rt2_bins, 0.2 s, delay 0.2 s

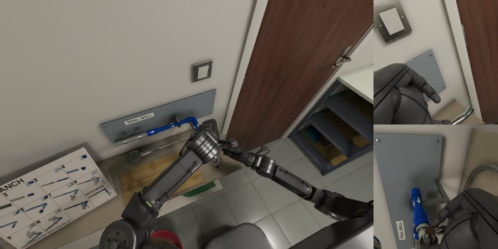R 510 4 171, 34 81 48, 83 -2 -55, 15, tips 12 21 104, 13 59 105, 5 37 59, -8 35 53, -18 33 47. L 515 45 283, 5 -43 -90, -94 28 -18, 15, tips 12 -20 105, 13 -59 105, 5 -36 62, -8 -33 55, -18 -33 50. Base. Camera 229 274 826, 55 -21 -81, -38 -93 -2

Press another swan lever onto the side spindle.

0 131 125 128 104 115 142 207 128 128 128 128 128 128 128 128 129 128 128 128 128 128 128 128 128 128 128 128 128 207 128 128 128 128 128 128 128 128 128 128 128 128 128 128 128 128 128 128
